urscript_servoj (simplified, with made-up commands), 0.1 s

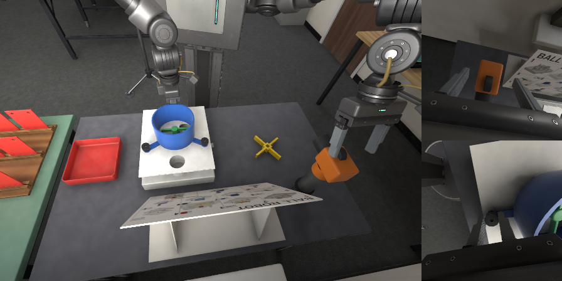R joints 117 -4 -128 120 -43 6 -85, 388 -38 127, 0 0 -100, 92 39 0, 26. L joints 125 51 -119 91 -75 2 -36, 610 471 305, 39 12 -91, 29 -96 0, 88. Torso joints 715. Base. Camera 907 162 667, -58 -5 -81, -15 99 5
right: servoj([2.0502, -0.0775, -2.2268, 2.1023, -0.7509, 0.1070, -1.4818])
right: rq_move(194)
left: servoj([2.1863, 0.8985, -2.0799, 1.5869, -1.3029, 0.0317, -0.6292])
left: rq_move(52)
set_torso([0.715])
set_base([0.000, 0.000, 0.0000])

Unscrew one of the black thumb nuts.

right: servoj([2.0577, -0.0850, -2.2399, 2.1016, -0.7329, 0.1065, -2.0208])
right: rq_move(255)
left: servoj([2.1850, 0.8991, -2.0804, 1.5864, -1.3015, 0.0313, -0.6298])
set_base([0.000, 0.000, 0.0001])
